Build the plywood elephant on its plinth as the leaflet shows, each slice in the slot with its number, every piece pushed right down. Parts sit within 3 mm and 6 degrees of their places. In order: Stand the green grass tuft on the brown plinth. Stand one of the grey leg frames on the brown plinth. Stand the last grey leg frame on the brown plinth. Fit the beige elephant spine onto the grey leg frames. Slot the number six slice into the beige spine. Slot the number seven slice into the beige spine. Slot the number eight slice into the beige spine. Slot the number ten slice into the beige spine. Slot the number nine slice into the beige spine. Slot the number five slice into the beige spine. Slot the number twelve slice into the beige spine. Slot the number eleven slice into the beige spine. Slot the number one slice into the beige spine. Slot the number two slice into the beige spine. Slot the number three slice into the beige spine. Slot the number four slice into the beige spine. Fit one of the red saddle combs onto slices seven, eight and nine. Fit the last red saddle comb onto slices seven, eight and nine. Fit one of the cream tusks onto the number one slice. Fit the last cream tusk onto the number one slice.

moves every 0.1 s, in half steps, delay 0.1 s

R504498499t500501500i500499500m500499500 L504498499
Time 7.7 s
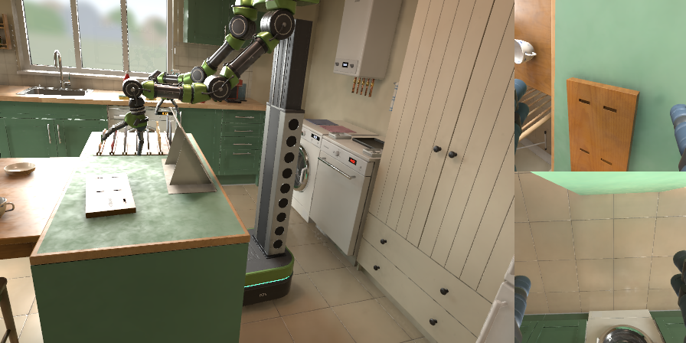C520 R359609801500600500407500462126t500425646i512574647m488574647e422539762 L372601574456588482581548533126t500575645i512426647m488426647e463538611

R501496502503504503500t500509500i500491500m500491500 L504488483498498504500
R498496507505510506500t500512500i500488500m500488500 L506472461498492510500
R496496514512520511500t500511500i500489500m500489500 L511456436497488515500
R494496521516526516500t500510499i500490499m500490499 L517446421495484519500
R495494525520532520500t500511500i500489500m500489500 L526440410495482522500
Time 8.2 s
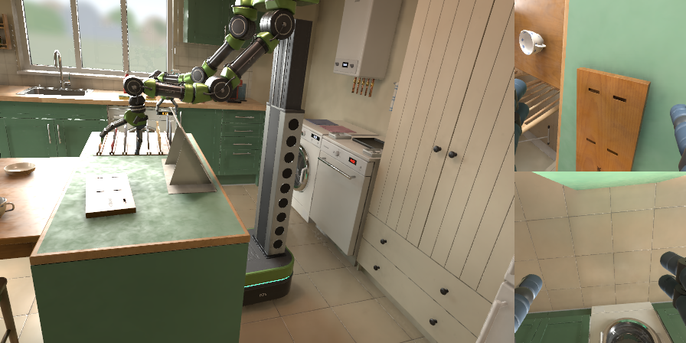C520 R358609803495600506404497471104t500439646i512560647m488560647e423540762 L373595566451584478576554537126t500575645i512426647m488426647e466540608

R494494531521536522500t500511500i500489500m500489500 L533436402492480522500
R499494533521538522500t500512500i500488500m500488500 L541436400492480522500
R500496534519538523500t500511500i500489500m500489500 L549438399493478519500
R504496533518538521500t500511500i500489500m500489500 L555440401493478519500
R505496535518540521500t500511500i500488500m500488500 L562442403491478518500
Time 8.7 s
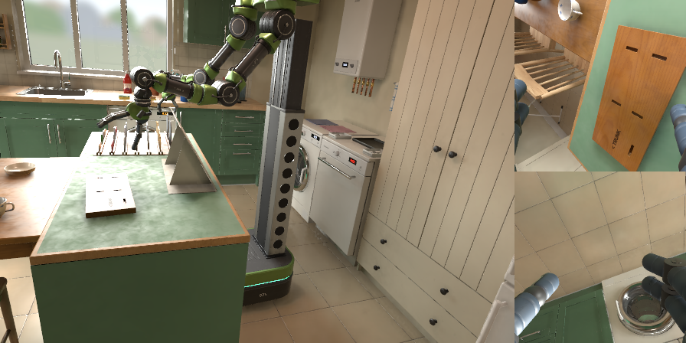C520 R357608812483595525402483499067t500457646i512542647m488542647e427543762 L382581543442574465559567545126t500575645i512426647m488426647e473543603

R507494533520540520500t500512500i500488500m500488500 L569448405491478518500
R511496532520540520500t500512500i500488500m500488500 L576450407490478516500
R511496532518540521500t500512500i500488500m500488500 L583456412492478515500
R514496532517540520500t500513500i500488500m500488500 L588460415490478513500
R516496531517540520500t500513500i500487500m500487500 L594466419491478511500
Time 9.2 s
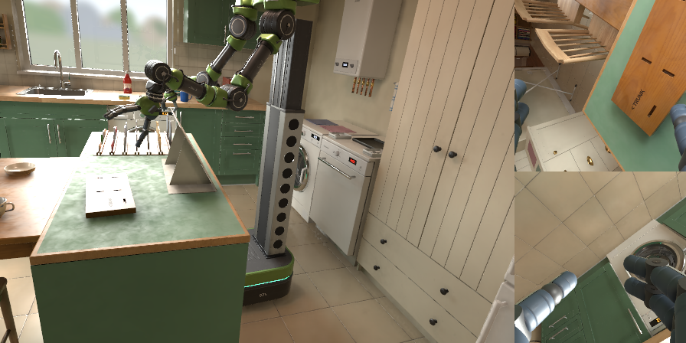C520 R358607818479589541408469522036t500473646i512526647m488526647e431545762 L396571525441565452545575548126t500575645i512426647m488426647e482547599

R516496531517540520500t500504499i500497499m500497499 L599470422491478511500
R516496531517542520500t500512496i500490497m500490497 L603476427491478508500
R519496531515542518500t500504499i500497499m500497499 L608482433491476508500
R520496530514542520500t500512497i500491498m500491498 L612488437492476506500
R520496530514542520500t500498502i500499502m500499502 L613492442494476505500
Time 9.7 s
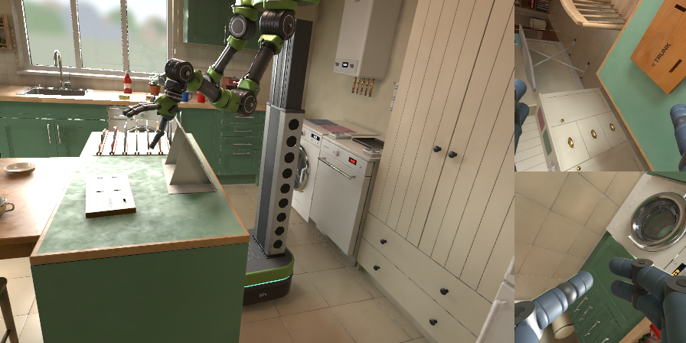C520 R361607825483580557423453543013t500486644i512516645m488516645e434547761 L418567509446558439532581549126t500575645i512426647m488426647e493550598

R520496530514542520500t500504499i500497500m500497500 L617498446494476502500
R520496530514542520500t500495502i500502501m500502501 L618504451496476501500
R522498529513542518500 L620512457494476500500
R522498529513542518500i500502501m500502501 L620518462497478500500
R522498526511542519500 L621526469497478497500
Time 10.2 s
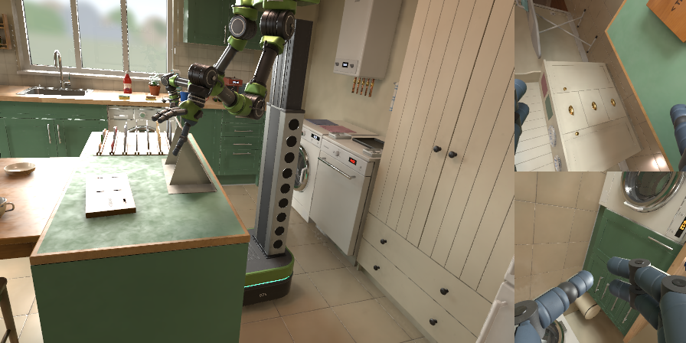C520 R365606832492572569447439558014t500484645i512515646m488515646e436548762 L442568499457555429522583551126t500575645i512426647m488426647e502554599

R523496528511544519500 L620532475500478497500
R523496528511544519500 L620538481500476494500
R522496529510544518500 L619544486502478496500
R523496528510542518500 L616552492503478495500
R523496528510542518500 L612560500505480493500
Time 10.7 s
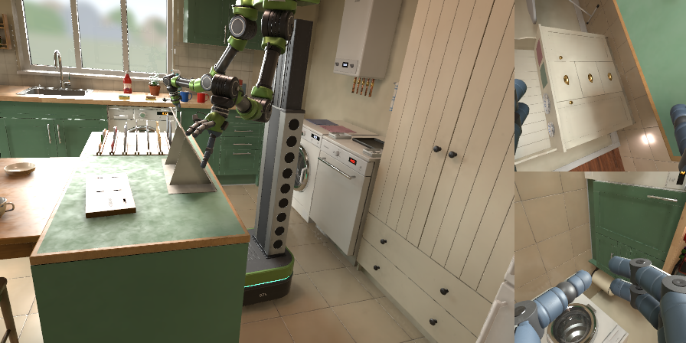C520 R370605838506566575476428566016t500483645i512516647m488516647e437548764 L468576494470557423516582555126t500575645i512426647m488426647e510557604

R525496526510544518500 L609566505506480492500
R523496528508544519500 L604572512508482491500
R523496528508544519500 L599576519511482491500
R523496528505544519500 L594580525511484491500
R526496528505544519500 L588586530512484493500
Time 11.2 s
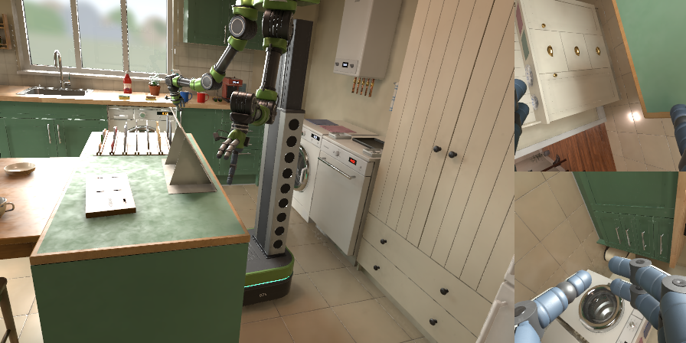C520 R376605844523564574510423563016t500483645i512516647m488516647e436547766 L491593497485564424513577562126t500575645i512426647m488426647e516560610

R526496528505544519500 L583590537514486491500
R525496526505544519500 L576594544515488490500
R525494526505544519500 L568594547515490490500
R525494526505544519500 L561598554516492491500
R526494528505544519500 L554598559518492493500
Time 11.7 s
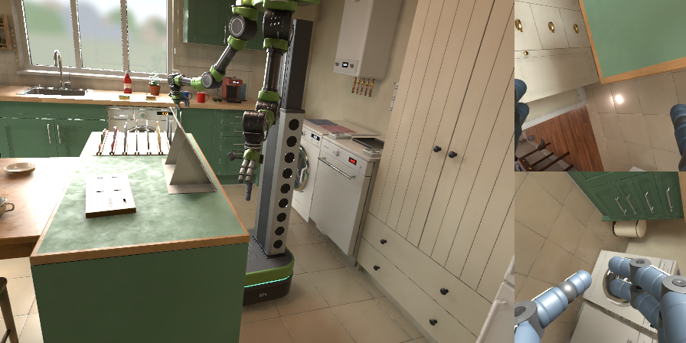C520 R380604849536565567537424553016t500483645i512516647m488516647e436545770 L505611506494571430513570570126t500575645i512426647m488426647e519561617

R527496527505544519500 L547600565518494493500
R527494527504544520500 L539598569518496493500
R527496527503544519500 L534598571518498493500
R527494527503544519500 L528598573519500495500
R527494527501542520500 L522598579519500495500
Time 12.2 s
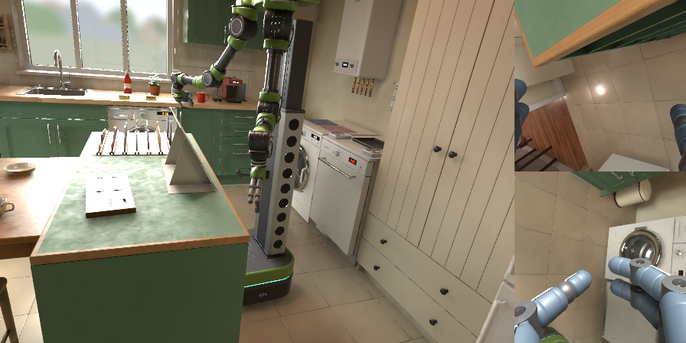C520 R387604855548569554564430532016t500483645i512516647m488516647e436543775 L514635522500581441514558580126t500575645i512426647m488426647e521563624

R529494525501542520500 L516596581519502495500
R529494525501544520500 L511594585519502495500
R529494525501544520500 L508590587520504496500
R529494525501544520500 L505588590520506496500
R529494525501544523500 L500586594519508497500
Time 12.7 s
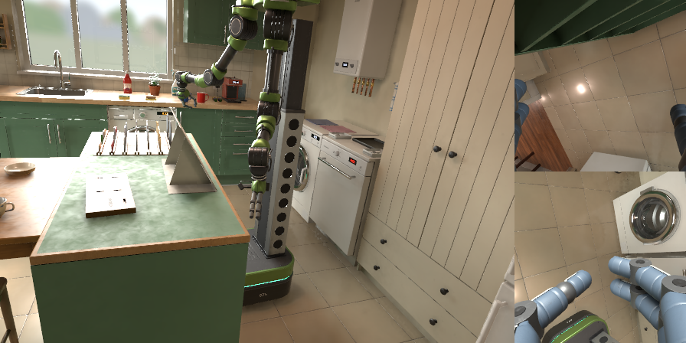C520 R392603860552576540579440511016t500483645i512516647m488516647e438542779 L516653538502587451518548586126t500575645i512426647m488426647e521563629

R529494525500542521500 L496584595519508497500
R529494525500542521500 L494580596519508497500
R529492525500542521500 L493578600519510497500
R531494524500544521500 L491574601517512499500
R532492526498544523500 L490572603518512500500
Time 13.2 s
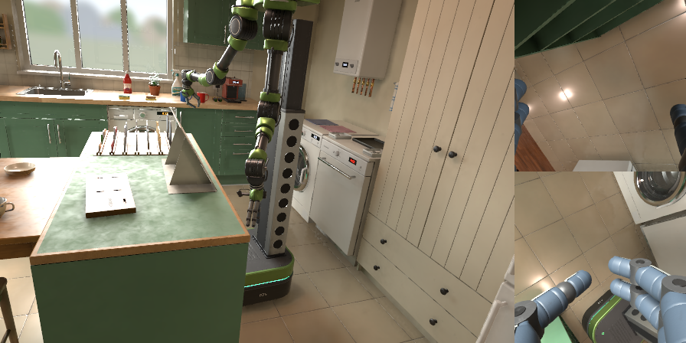C520 R397602865549584523587453485016t500483645i512516647m488516647e441541784 L514670560501593463525535590126t500575645i512426647m488426647e522563634

R533494524498542523500 L488568604518514500500
R533492524498542523500 L488564607518514500500
R532494523498542523500 L489562608517516499500
R533494524496542524500 L490558610516516500500
R532494523496542524500 L490556613516518500500
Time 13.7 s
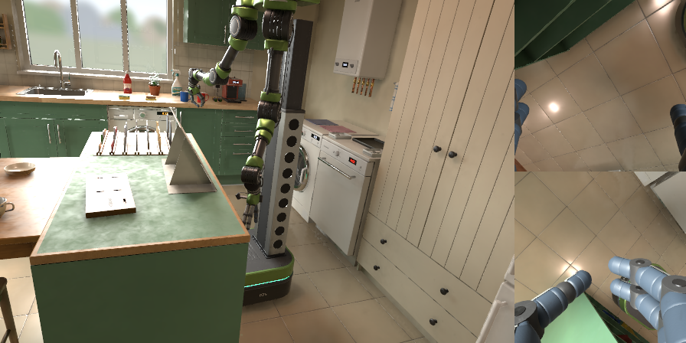C520 R403602870540592507584467458016t500483645i512516647m488516647e446541788 L511684583498597475535524591126t500575645i512426647m488426647e522563637

R533494524496542524500 L493552616517518501500
R532494523496542524500 L496550616517520501500
R532494523496542524500 L499546611517520501500
R534494521496540524500 L502540602514520501500
R532494520496538524500 L504530586511518501500
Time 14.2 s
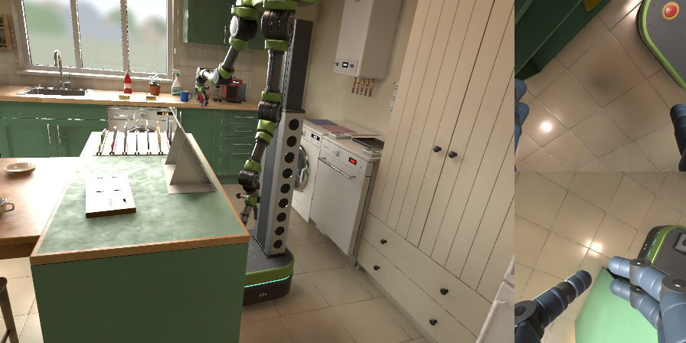C520 R410601875523597495572479434016t500483645i512516647m488516647e451541790 L510694607496599487547514587126t500575645i512426647m488426647e524563639

R531496518495534522500 L504522564508514501500
R526496515497528518500 L505514546506510500500
R519496510497520513500 L505512535506508500500
R511496504499512508500 L505508525
L503504513503504500500
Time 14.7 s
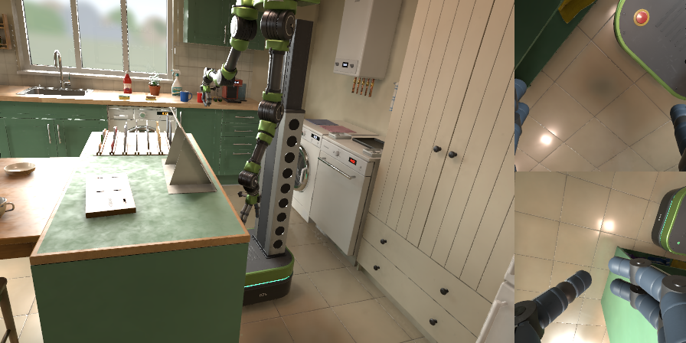C520 R414601878509599489561486422016t500483645i512516647m488516647e455542791 L511698618495599491554510583126t500575645i512426647m488426647e524563639

R503498500
R503498500500502500500
hold
hold
hold
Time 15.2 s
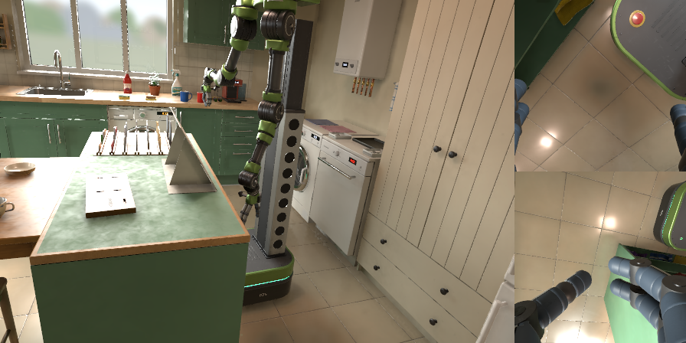C520 R414601878509599489559486421016t500483645i512516647m488516647e456542792 L511698618495600492555510583126t500575645i512426647m488426647e524563639

hold
hold
R502496496
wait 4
B500499505
B500498519
B499496537
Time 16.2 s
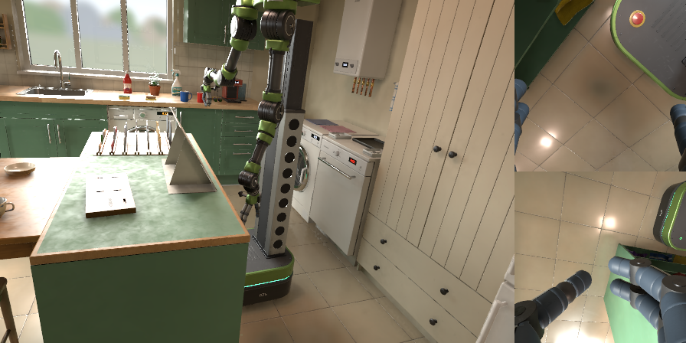C520 R412600877509599489560486421016t500483645i512516647m488516647e454542790 L512698619495600492554510584126t500575645i512426647m488426647e525563639

B499494553
B498493563
B499493568
B499493566
B499494557
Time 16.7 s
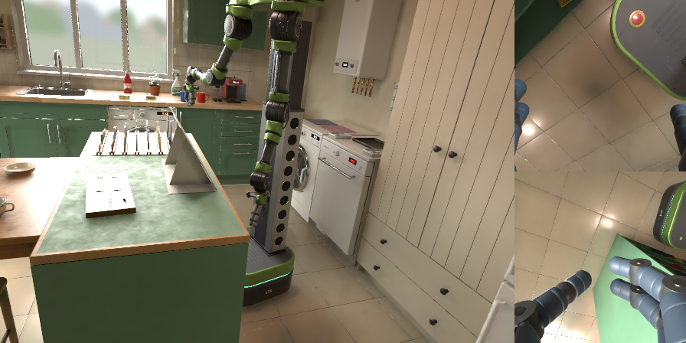C520 R377600855511599491575486435016t500483645i512516647m488516647e434542777 L526698622497600491536510593126t500575645i512426647m488426647e536563645

B499495543
B499497525
hold
hold
B500500500
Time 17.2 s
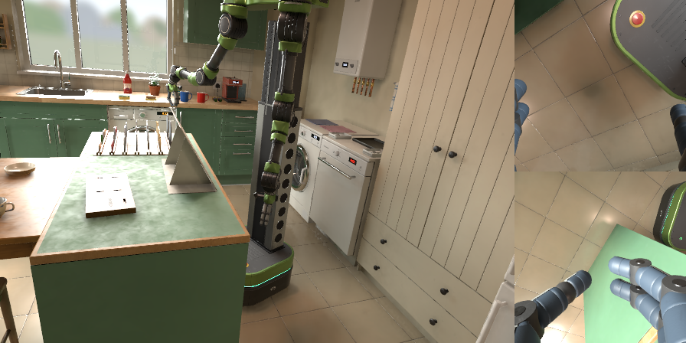C520 R360600841512599492581486443016t500483645i512516647m488516647e427542771 L533698625498600491526510596126t500575645i512426647m488426647e540563648

B500500502
B500500503
R502498499 B500500503
B500500504
B500499505
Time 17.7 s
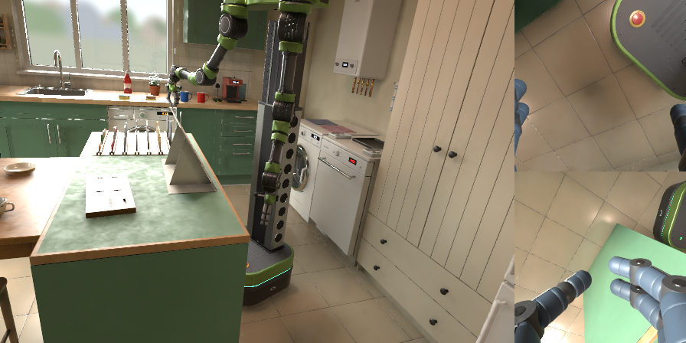C520 R359600839512599492582486444016t500483645i512516647m488516647e426542770 L534698625498600491525510596126t500575645i512426647m488426647e540563648

B499499506
B499499506
B500500507
B500500507
B500499508
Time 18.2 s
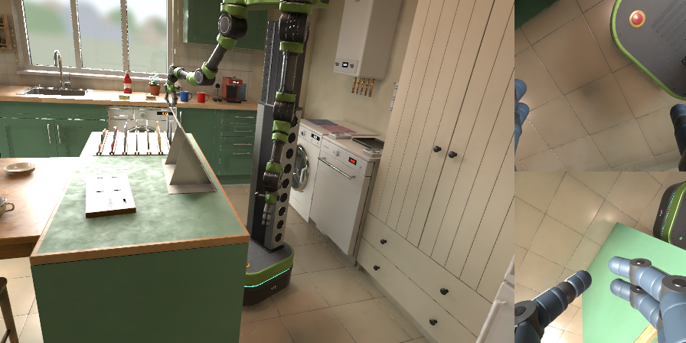C520 R356600836512599493583486446016t500483645i512516647m488516647e424542769 L536698625498600491523510597126t500575645i512426647m488426647e541563649

B499499508
B499499509
B499499509
B500499509
B500499509
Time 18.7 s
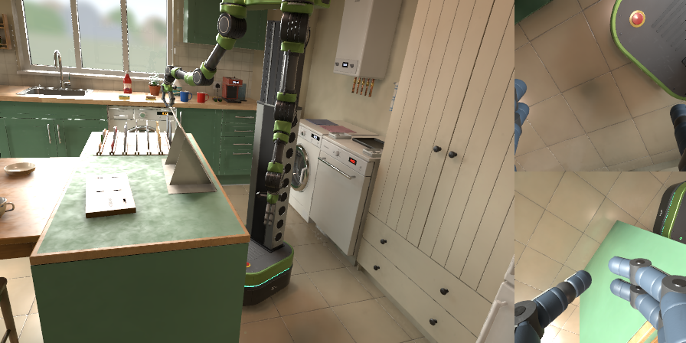C520 R352600832512599493585486448016t500483645i512516647m488516647e422542766 L538698627498600491520510597126t500575645i512426647m488426647e543563651

B500499509
B499499509
B499500509
B499499510
B500499510
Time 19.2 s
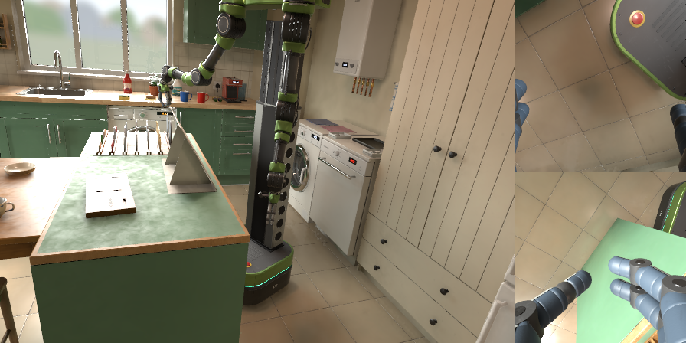C520 R347600826512599493586486451016t500483645i512516647m488516647e420542764 L540698628498600490517510598126t500575645i512426647m488426647e544563652

B500499509
B500500508
B499499508
B499499509
B499499508
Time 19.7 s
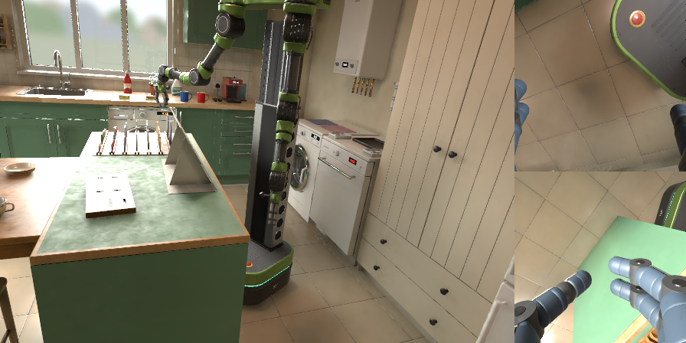C520 R343600821512599494588486454016t500483645i512516647m488516647e418542761 L542698629499600490514510599126t500575645i512426647m488426647e546563653

B500499507
B500499507
B500500507
B500500506
B500500505
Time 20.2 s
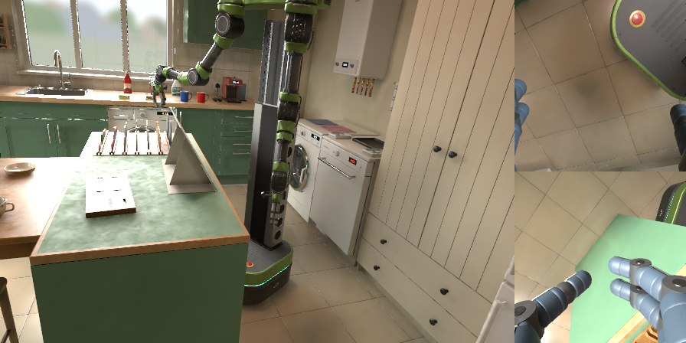C520 R340600817513599494589486456016t500483645i512516647m488516647e416542759 L544698630499600490511510599126t500575645i512426647m488426647e547563654

B499499504
B499499503
B500500503
hold
L502502499 B500500502
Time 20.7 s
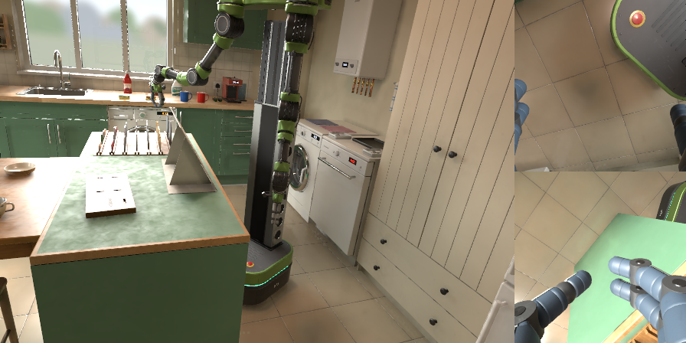C520 R339600815513599494589486457016t500483645i512516647m488516647e416542758 L545698631499600490510510599126t500575645i512426647m488426647e547563655

hold
B499499508
B499498523
B498496540
B497495549
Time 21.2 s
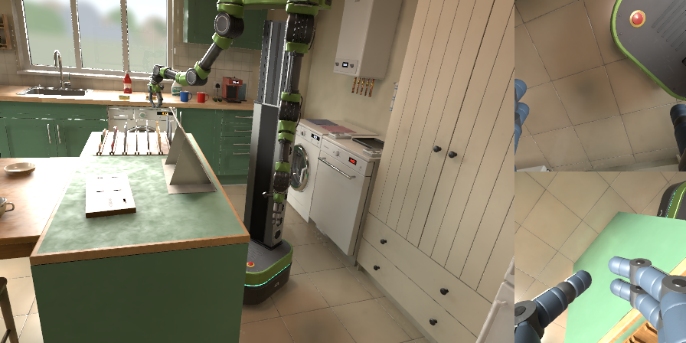C520 R334600808513599495591486461016t500483645i512516647m488516647e412542752 L548698632500600490506510599126t500575645i512426647m488426647e550563657

B497495546
B498497533
hold
B500500504
B500500503
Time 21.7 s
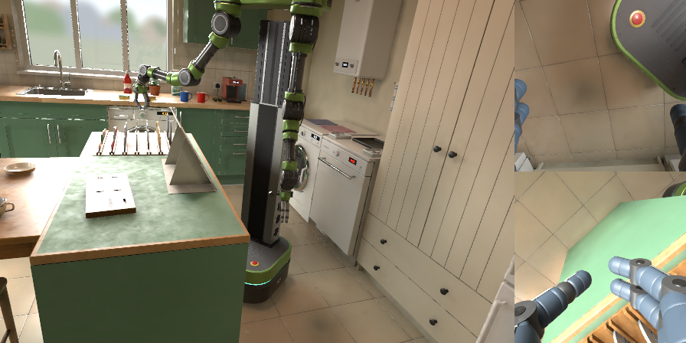C520 R322600788514599496595486472016t500483645i512516647m488516647e407542744 L554698638501600490495510599126t500575645i512426647m488426647e553563662

B500500506
B499499508
B499499511
B499499513
B499499514
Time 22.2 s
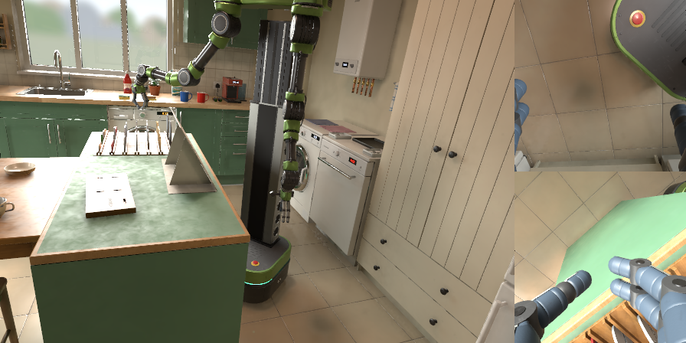C520 R320600783514599497596486475016t500483645i512516647m488516647e406542740 L556698639501600490492510599126t500575645i512426647m488426647e554563664

B499499515
B498499517
B498499518
B498498518
B499498518
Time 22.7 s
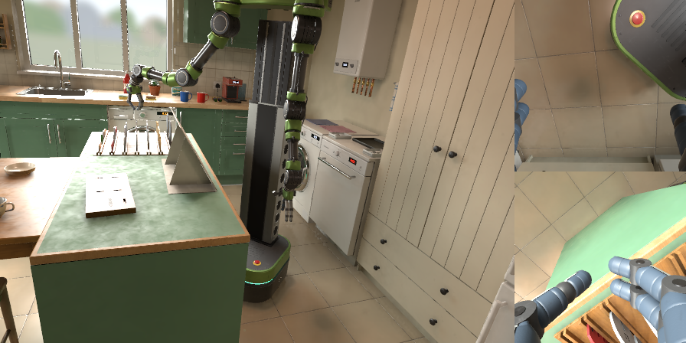C520 R315600773514599497597486480016t500483645i512516647m488516647e404542735 L560698643501600490486510599126t500575645i512426647m488426647e556563667

B499498518
B499499517
B499499516
B499499515
B499499514
